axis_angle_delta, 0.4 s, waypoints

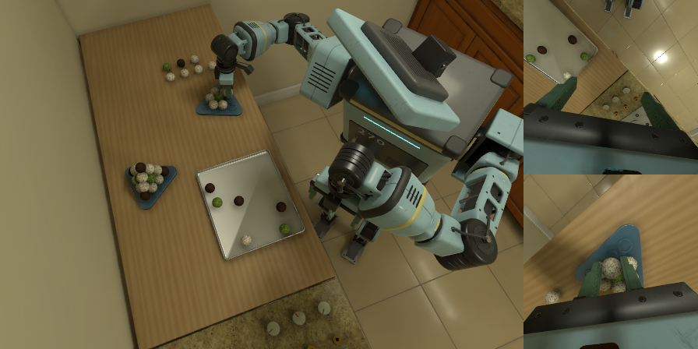R 148 -605 74, 0 0 -100, 80 59 0, 33. L 431 -3 325, 0 0 -100, 0 100 0, 110. Base. Camera 813 77 1151, -37 -29 -88, -62 79 -1

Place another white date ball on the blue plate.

right position: 0.1 0.0 -3.1; rotation: -0.75 0.57 0.34 0.1; gripper: 3.2
left position: 0.0 0.0 0.0
base: 0.0 0.0 0.0
